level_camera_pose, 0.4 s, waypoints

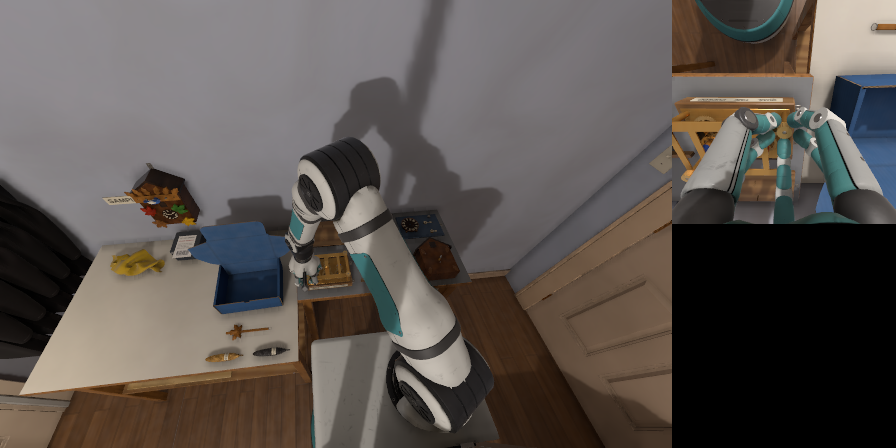R -106 865 433, 0 100 0, -68 0 74, 23, tips 0 -19 147, 19 -6 146, 12 16 146, -11 16 147, -19 -6 147. Base. Camera 1829, 0 78 62, 100 0 0
R474716358500600500432500574023t500500500i500500500m500500500r500500500l500500500 B500500500

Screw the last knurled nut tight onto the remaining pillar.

R474716358500600500400500499023i501500501l499499499
